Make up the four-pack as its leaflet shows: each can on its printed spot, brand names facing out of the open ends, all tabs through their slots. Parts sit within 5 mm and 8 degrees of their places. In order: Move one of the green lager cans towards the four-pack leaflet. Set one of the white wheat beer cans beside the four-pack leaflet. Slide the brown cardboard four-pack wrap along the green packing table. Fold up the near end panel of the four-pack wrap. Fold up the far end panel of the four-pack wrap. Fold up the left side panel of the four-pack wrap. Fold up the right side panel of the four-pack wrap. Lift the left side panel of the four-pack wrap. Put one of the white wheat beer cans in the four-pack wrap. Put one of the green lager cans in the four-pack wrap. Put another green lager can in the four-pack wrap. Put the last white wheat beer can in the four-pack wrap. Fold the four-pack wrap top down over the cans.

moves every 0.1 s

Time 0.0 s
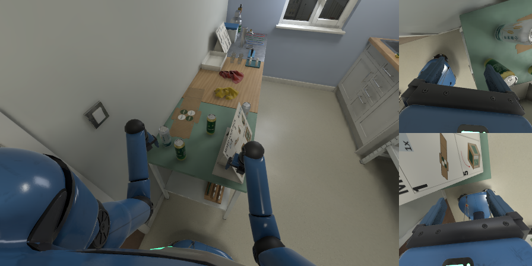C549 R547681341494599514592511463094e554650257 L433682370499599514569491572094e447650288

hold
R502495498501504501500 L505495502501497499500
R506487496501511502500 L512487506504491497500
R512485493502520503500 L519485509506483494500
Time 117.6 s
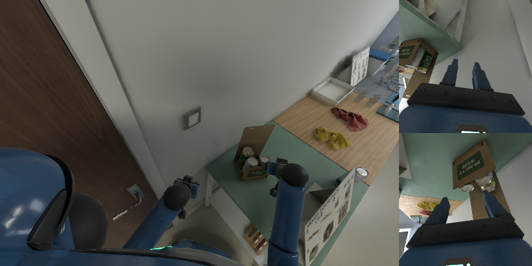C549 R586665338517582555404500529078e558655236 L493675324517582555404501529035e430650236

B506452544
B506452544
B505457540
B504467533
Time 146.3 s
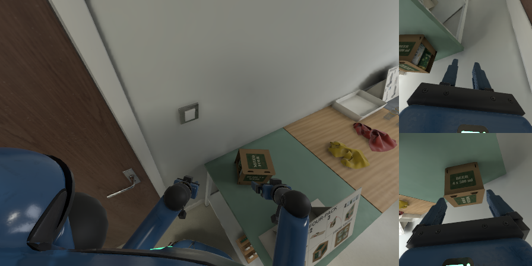C549 R572670319502582558400500504094e553655215 L492675324517582555404500529035e431650234

hold
hold
hold
hold
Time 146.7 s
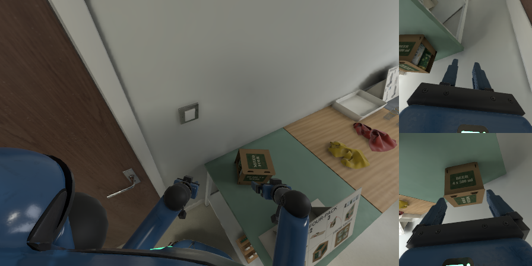C549 R572670319502582558400500504094e553655215 L492675324517582555404500529035e431650234

hold
hold
hold
hold
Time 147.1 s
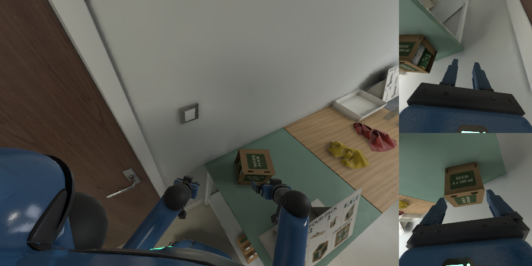C549 R572670319502582558400500504094e553655215 L492675324517582555404500529035e431650234

done
